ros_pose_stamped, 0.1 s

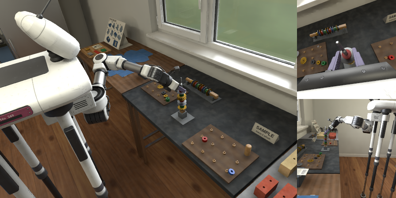R 734 5 221, 71 2 -71, 2 -100 -1, 36. Base. Camera 167 -838 902, 31 75 -58, 88 -47 -13
pose: {position: {x: 0.7340, y: 0.0053, z: 0.2210}, orientation: {x: -0.924, y: -0.007, z: -0.382, w: 0.006}}
gripper: {position: 0.0362}
base: {forward: 0.0000, left: 0.0000, turn_left: 0.000}

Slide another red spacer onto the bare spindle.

pose: {position: {x: 0.7330, y: 0.0056, z: 0.2216}, orientation: {x: -0.924, y: -0.007, z: -0.382, w: 0.006}}
gripper: {position: 0.0412}
base: {forward: 0.0000, left: -0.0002, turn_left: 0.000}
